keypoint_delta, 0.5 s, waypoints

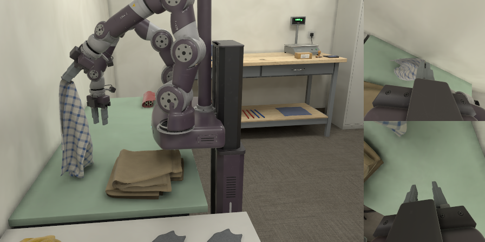R -383 467 1392, 0 100 0, -91 0 43, 40. L -414 211 1141, -73 67 14, -22 -42 88, 3. Base. Camera 759, -1 32 95, 100 2 0

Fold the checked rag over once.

L500500500501502496499498504 B500500500
